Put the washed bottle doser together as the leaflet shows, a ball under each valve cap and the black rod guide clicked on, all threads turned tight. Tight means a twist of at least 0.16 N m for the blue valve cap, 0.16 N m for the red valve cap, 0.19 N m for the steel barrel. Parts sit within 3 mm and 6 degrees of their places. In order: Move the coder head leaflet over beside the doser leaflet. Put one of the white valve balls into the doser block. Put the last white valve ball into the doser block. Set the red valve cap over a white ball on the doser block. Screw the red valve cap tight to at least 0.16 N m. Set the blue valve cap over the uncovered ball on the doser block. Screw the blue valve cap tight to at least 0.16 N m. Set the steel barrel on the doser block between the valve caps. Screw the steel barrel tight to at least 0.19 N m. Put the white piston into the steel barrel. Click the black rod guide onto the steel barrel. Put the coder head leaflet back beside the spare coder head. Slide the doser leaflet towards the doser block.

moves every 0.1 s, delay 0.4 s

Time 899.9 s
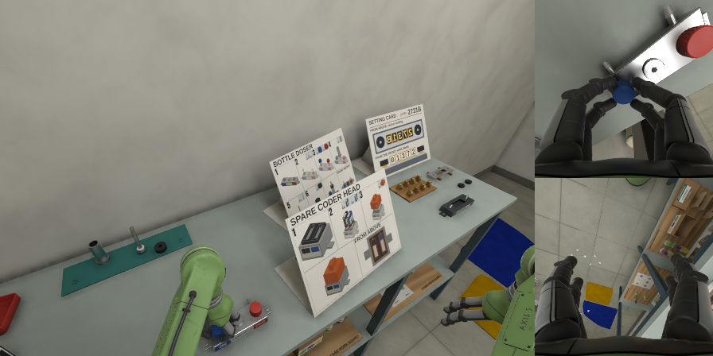C537 R622657311500600500422500563126t518426647i518574647m482574647r482426647e571614257 L468671321500600500598500482017t518516647i518483647m482483647r482517646e452624248 E504536

L499500499500553500500t500489495i500518492m500516493r500485493
L499500499500555500500t500480489i500531482m500528483r500472483
L500499499500555500500t500478488i500532481m500529481r500471482
L500498499500555500500t499481490i500529484m500526485r500475486
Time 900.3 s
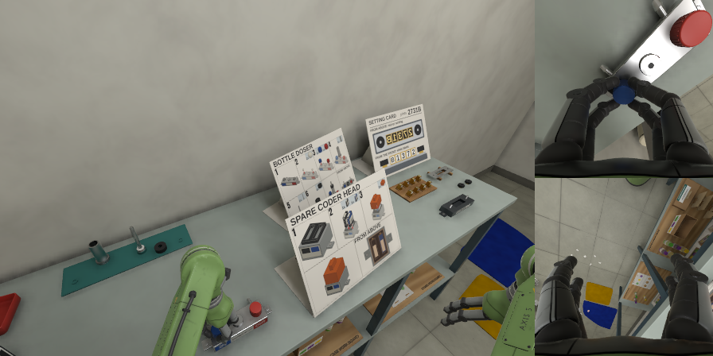C537 R622657311500600500422500563126t518426647i518574647m482574647r482426647e570614257 L468671321500600500586500449011t519512647i518486647m482488647r482513647e452625248 E504536

L500498499500555499500t498483491i500528485m500524486r500477487
L500498499500555499500t498484492i500527485m500523487r500478488e500502501
L500498498500555500500i500527486m500522488
L500498498500555500500t498485492i500526486m500521488r500479489e500499501
